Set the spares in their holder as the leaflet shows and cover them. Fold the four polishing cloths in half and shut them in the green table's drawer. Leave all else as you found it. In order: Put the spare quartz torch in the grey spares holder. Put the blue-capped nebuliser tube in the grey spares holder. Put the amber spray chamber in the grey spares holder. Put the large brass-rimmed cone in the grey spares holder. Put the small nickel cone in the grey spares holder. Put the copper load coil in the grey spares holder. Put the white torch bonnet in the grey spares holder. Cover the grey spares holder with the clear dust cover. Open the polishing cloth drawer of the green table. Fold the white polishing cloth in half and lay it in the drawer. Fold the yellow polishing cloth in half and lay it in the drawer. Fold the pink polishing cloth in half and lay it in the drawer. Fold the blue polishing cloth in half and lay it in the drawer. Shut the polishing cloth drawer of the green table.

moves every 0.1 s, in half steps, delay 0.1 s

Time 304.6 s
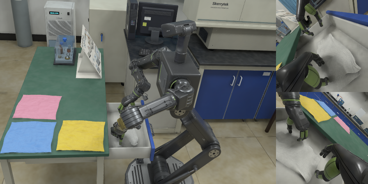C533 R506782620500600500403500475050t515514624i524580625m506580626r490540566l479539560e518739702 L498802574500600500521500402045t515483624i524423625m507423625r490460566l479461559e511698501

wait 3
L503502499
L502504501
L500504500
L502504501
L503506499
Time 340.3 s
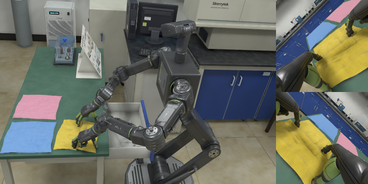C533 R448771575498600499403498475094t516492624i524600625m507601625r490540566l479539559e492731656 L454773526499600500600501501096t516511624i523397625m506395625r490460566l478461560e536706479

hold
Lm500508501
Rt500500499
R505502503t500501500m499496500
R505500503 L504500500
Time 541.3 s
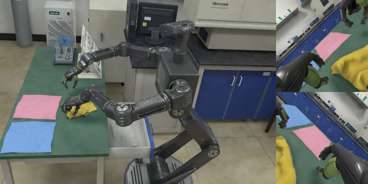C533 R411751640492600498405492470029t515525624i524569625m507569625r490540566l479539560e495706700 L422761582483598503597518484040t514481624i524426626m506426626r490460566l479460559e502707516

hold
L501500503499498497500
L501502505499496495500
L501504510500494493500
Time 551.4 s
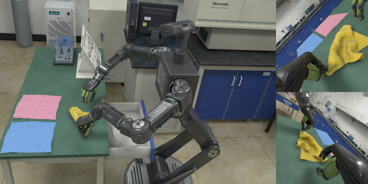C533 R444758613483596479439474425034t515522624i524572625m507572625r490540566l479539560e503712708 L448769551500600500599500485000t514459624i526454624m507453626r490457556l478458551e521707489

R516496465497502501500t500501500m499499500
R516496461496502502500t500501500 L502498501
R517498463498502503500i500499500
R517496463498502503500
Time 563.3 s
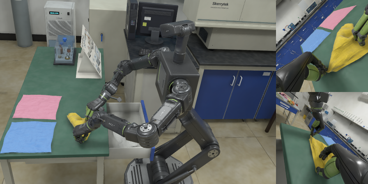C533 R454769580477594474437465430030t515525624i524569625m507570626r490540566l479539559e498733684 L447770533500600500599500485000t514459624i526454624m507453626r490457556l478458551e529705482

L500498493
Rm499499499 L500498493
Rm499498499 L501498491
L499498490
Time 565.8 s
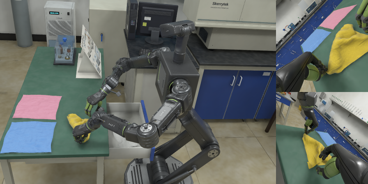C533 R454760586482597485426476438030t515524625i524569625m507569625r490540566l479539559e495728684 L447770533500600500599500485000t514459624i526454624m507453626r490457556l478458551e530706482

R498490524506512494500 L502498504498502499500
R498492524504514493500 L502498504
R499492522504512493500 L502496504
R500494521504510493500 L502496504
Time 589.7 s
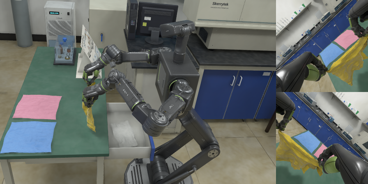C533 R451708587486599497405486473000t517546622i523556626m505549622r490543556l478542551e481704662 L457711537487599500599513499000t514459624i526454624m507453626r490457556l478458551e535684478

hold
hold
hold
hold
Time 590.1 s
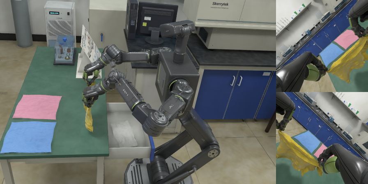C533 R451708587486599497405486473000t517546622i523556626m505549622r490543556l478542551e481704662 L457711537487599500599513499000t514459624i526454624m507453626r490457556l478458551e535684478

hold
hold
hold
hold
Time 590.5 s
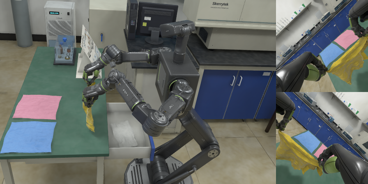C533 R451708588486599497405486473000t517546622i523556626m505549622r490543556l478542551e481704662 L457711537487599500599513499000t514459624i526454624m507453626r490457556l478458551e535684478

hold
hold
hold
hold
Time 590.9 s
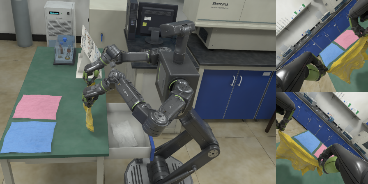C533 R451708588486599497405486473000t517546622i523556626m505549622r490543556l478542551e481704662 L457711537487599500599513499000t514459624i526454624m507453626r490457556l478458551e535684478

hold
hold
hold
hold
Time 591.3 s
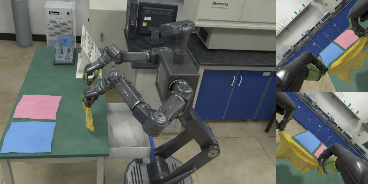C533 R451708588486599497405486473000t517546622i523556626m505549622r490543556l478542551e481704662 L457711537487599500599513499000t514459624i526454624m507453626r490457556l478458551e535684478

hold
hold
hold
R505500512 L505494512499500502500
R507504520 L507488520e493488505
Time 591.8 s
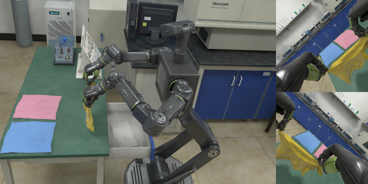C533 R451708588486599497405486473000t517546622i523556626m505549622r490543556l478542551e481704662 L457711537487599500599513499000t514459624i526454624m507453626r490457556l478458551e535684478

R509506528 L510484531
R509508533498498499500 L510482538501502503500
R510510534 L511484541
R510510534 L509482540499500502500
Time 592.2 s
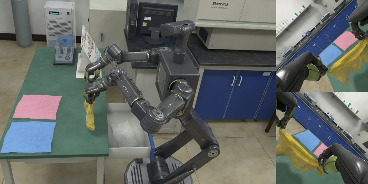C533 R452710593487599496405486472000t517546622i523556626m505549622r490543556l478542551e482706667 L458708542485599500599515498000t514459624i526454624m507453626r490457556l478458551e532682480

R510510534500498500500 L509482540498500503500
R510510531 L512482539500502504500
R510508527 L510486534
R508506521 L507488523
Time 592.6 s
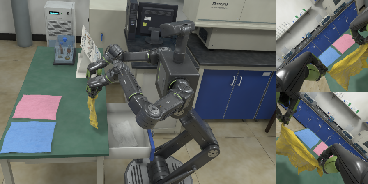C533 R454712599487599496405486471000t517546622i523555626m505549622r490543556l478542551e484709674 L460705551483599500598517497000t514459624i526454624m507453626r490457556l478458551e527679484

L504492514
hold
R502498501
R502498501
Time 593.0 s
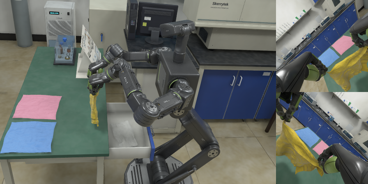C533 R454714602487599496405486471000t517546622i523555626m505549622r490543556l478542551e485710676 L460703554483598500598517497000t514459624i526454624m507453626r490457556l478458551e525678485

hold
hold
hold
B497500500
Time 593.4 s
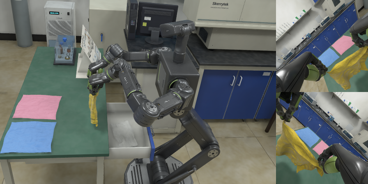C533 R454714602487599496405486471000t517546622i523555626m505549622r490543556l478542551e485710676 L460703554483598500598517497000t514459624i526454624m507453626r490457556l478458551e525678485

B487500500
B472501499
B458502499
B449502499
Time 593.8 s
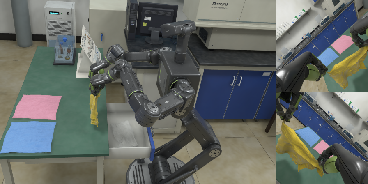C533 R458714603488599496405487471000t517546622i523556626m505549622r490543556l478542551e491710677 L464704555483599500599517497000t514459624i526454624m507453626r490457556l478458551e531678486

B447502500
B452501499
B463501499
B478501500
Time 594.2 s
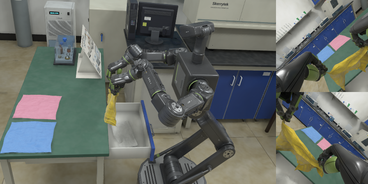C533 R484713605486599496405485471000t517546622i523555626m505549622r490543556l478542551e513710679 L490703557482598500598518497000t514459624i526454624m507453626r490457556l478458551e553678488

hold
hold
hold
hold
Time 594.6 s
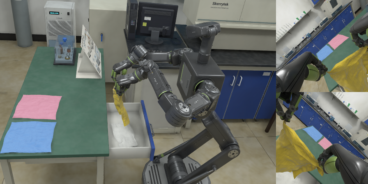C533 R488714605487599496405486471000t517546622i523555626m505549622r490543556l478542551e519710679 L494704557483598500598517497000t514459624i526454624m507453626r490457556l478458551e558678489

hold
hold
hold
hold
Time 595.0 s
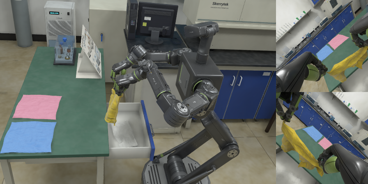C533 R488713605487599496405486471000t517546622i523555626m505549622r490543556l478542551e519710679 L494703557482598500598518497000t514459624i526454624m507453626r490457556l478458551e558678488

hold
hold
hold
hold
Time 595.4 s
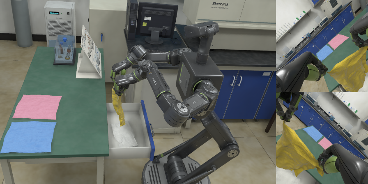C533 R487714605487599496405486471000t517546622i523555626m505549622r490543556l478542551e519710679 L493704557483599500598517497000t514459624i526454624m507453626r490457556l478458551e558678489

hold
hold
hold
hold
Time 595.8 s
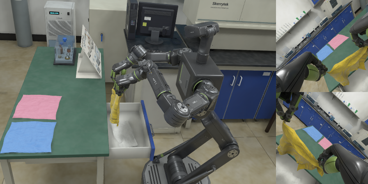C533 R488714605487599496405486471000t517546622i523555626m505549622r490543556l478542551e519710679 L493703557483598500598517497000t514459624i526454624m507453626r490457556l478458551e558678489

hold
hold
hold
hold
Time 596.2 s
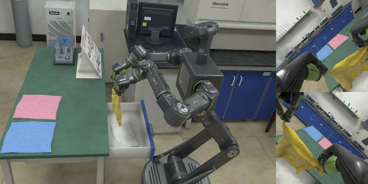C533 R488714605487599496405486471000t517546622i523555626m505549622r490543556l478542551e519710679 L493704557483598500598517497000t514459624i526454624m507453626r490457556l478458551e558678488

hold
hold
hold
hold
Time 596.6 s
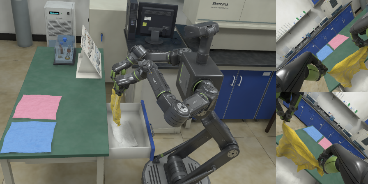C533 R488714605487599496405486471000t517546622i523555626m505549622r490543556l478542551e519710679 L493704557483598500598517497000t514459624i526454624m507453626r490457556l478458551e558678488

hold
hold
hold
hold
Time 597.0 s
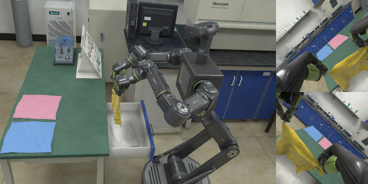C533 R488714605487599496405486471000t517546622i523555626m505549622r490543556l478542551e519710679 L493704557483598500598517497000t514459624i526454624m507453626r490457556l478458551e558678488

hold
hold
hold
hold
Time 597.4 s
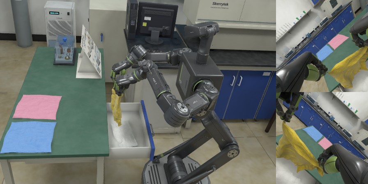C533 R488714605487599496405486471000t517546622i523555626m505549622r490543556l478542551e519710679 L493704557483598500598517497000t514459624i526454624m507453626r490457556l478458551e558678488

hold
hold
hold
hold
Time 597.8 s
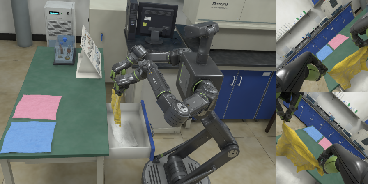C533 R488714605487599496405486471000t517546622i523555626m505549622r490543556l478542551e519710679 L493704557483598500598517497000t514459624i526454624m507453626r490457556l478458551e558678489

hold
hold
R507498504 L507498504
R512500507e502490513 L512500507
R519502511501500498500e502486520 L519502511499500497500
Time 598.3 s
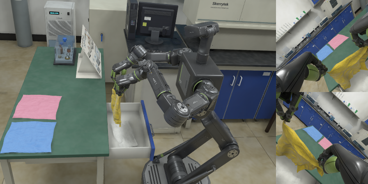C533 R488714606487599496405486471000t517546622i523555626m505549622r490543556l478542551e519710680 L494704558483598500598517497000t514459624i526454624m507453626r490457556l478458551e558678489

R524504514e504488525 L524504514500500496500
R528508516501500498500e505486524 L528506516500500496500
R529510517499500497500e507482527 L529508517500500496500
R529510517499500497500e508478530 L529510517500500496500
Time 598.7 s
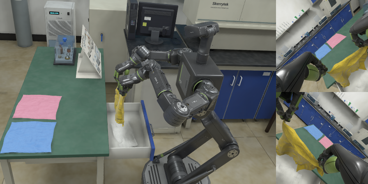C533 R493715608488599496405487471000t517546622i523556626m505549622r490543556l478542551e520707684 L499705560486599500599514497000t514459624i526454624m507453626r490457556l478458551e557678489

R529512517502500497500e507478527 L528512516500502496500
R529514514502498497500e507490523 L527514513500500496500
R527514513 L527514513500500496500
R525516512499500497500 L525516512
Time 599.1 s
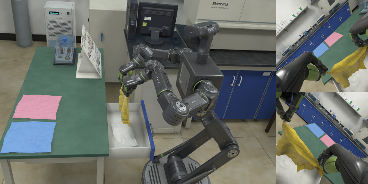C533 R499719612490599497405489471000t517546622i523556626m505549622r490543556l478542551e521703690 L505708564489599501599511497000t514459624i526454624m507453626r490457556l478458551e556678490

R525516512502500497500 L523516511499500497500
R523516511 L522516510499500497500
R522518510501500498500 L522516510499500497500
R520520509 L522518510499500497500
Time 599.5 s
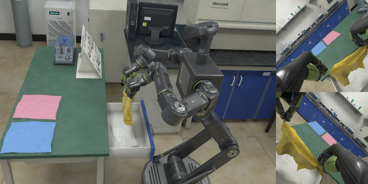C533 R504723614491600498405491471000t517546622i523556626m505549622r490543556l478542551e523706693 L510712566491600500600509497000t514459624i526454624m507453626r490457556l478458551e555678491

R520522509499500497500 L520520509
R521524508 L521524508499500497500
R521526508501500498500 L521526508
R519526507 L519526507501500498500
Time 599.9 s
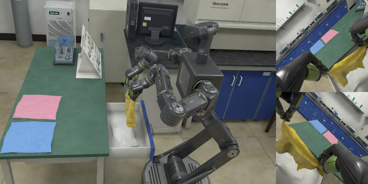C533 R508728616493600497405492471000t517546622i523556626m505549622r490543556l478542551e525709695 L514718568493600500600507497000t514459624i526454624m507453626r490457556l478458551e554680491

R519528507501500498500 L518528508
R518530508501500498500 L517528507501500498500
R517530507501500498500 L517530507
R513530505 L515530506
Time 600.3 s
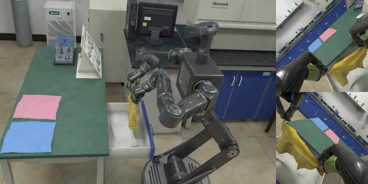C533 R512735618494600498405494471000t517546622i523556626m505549622r490543556l478542551e527713697 L517724569494600500600506497000t514459624i526454624m507453626r490457556l478458551e553683492

R513532505 L513530505e496510502
R511532504 L511530502499500497500
R508530502 L506528501
R502530501501500498500 L502530501
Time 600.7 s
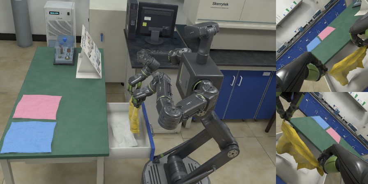C533 R514742618494600498405494471000t517546622i523556626m505549622r490543556l478542551e530717699 L520731570495600500600505497000t514459624i526454624m507453626r490457556l478458551e552686493

R497530501 L497532501
R491530499500500500500e509508508 L492530498
R488526497e508506507 L488526497
R483524497e507506504 L483522497
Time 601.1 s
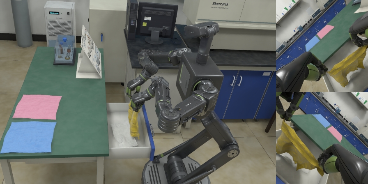C533 R513749618495600498405495471000t517546622i523556626m505549622r490543556l478542551e532720701 L518738570495600500600505497000t514458624i526454624m507453626r490457556l478458551e551691493

R479522497 L479520497
R476518498 L475518495
R475518495e505516499 L474518494
R475520495e506518497 L475518495
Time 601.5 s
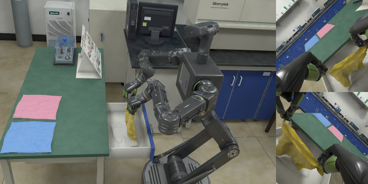C533 R507754618495600498405495471000t517546622i523556626m505549622r490543556l478542551e533721701 L513743569495600500600505497000t514458624i526454624m507453626r490457556l478458551e552694492

R479522497 L478520494
R480520495 L480522495
R480522495 L481522496
R481524496 L481522496
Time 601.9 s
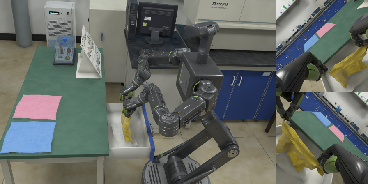C533 R502759616495600498405495471000t517546622i523556626m505549622r490543556l478542551e534724700 L508748568495600500600505497000t514458624i526454624m507453626r490457556l478458551e552696492

R481524496 L481522496
R482522494 L480522495
R482524494 L480522495
R480524495 L481524493
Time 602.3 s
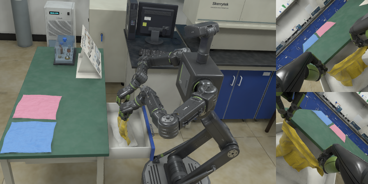C533 R498764615495600498405495471000t517546622i523556626m505549622r490543556l478542551e534726699 L503754567495600500600505497000t514458624i526454624m507453626r490457556l478458551e552699492

R480524495 L480524495
R478526494 L478524494
R478528494 L476524493e498508503
R477528496 L475526492e495502504
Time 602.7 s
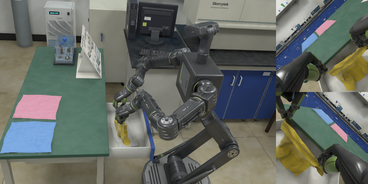C533 R492770614496600498405495471000t517546622i523556626m505549622r490543556l478542551e534728698 L498760566495600500600505497000t514458624i526454624m507453626r490457556l478458551e552702493

R478526494 L476524493e497510505
R481522493 L480522495e498510503
R487518495 L487520495e501512503
R496516495 L496518495e503512499
